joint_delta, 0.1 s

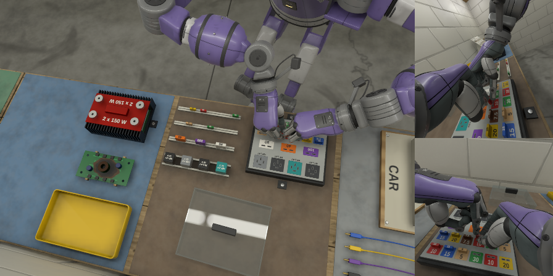R joints 126 11 -96 111 -133 61 -69, 457 194 56, -9 48 -87, 98 22 2, 0, tips 15 40 124, 17 55 125, 7 45 62, -10 43 56. L joints 128 89 -98 124 117 -35 -29, 451 214 73, 15 -32 -94, -61 72 -34, 0, tips 21 -44 81, 17 -48 125, 6 -43 74, -10 -40 66. Torso joints 324. Base. Camera 800 256 827, -27 -28 -92, -54 84 -9

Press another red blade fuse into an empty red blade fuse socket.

R498499497498498498498500t501509497i501491497m500500500r500499501 L489495495502491516501500t500500500i500499500m500500499r500500500 B500500500
